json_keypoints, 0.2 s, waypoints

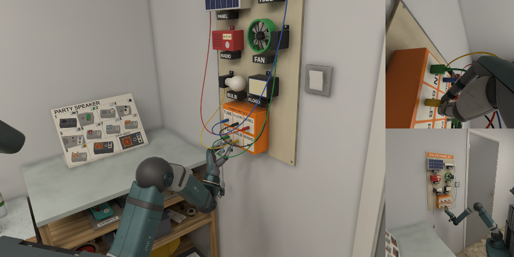R 661 -172 981, 43 -71 56, 45 70 55, 0, tips 13 39 125, 16 55 126, 6 45 63. Base. Camera -366 -377 1454, 88 30 -36, 30 -95 -7
{"arm": {"points": [609.7, -86.5, 913.9, 656.4, -178.7, 975.7, 665.5, -164.6, 986.6], "thumb": [13.0, 38.8, 124.8], "index": [15.9, 55.2, 126.4], "middle": [6.3, 45.4, 63.2]}, "base": [0.0, 0.0, 0.000]}

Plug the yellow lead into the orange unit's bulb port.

{"arm": {"points": [609.4, -86.9, 915.6, 656.4, -178.7, 977.8, 665.5, -164.5, 988.5], "thumb": [15.5, 51.2, 121.0], "index": [18.0, 40.8, 121.3], "middle": [6.3, 45.4, 63.1]}, "base": [-0.1, 0.0, -0.001]}
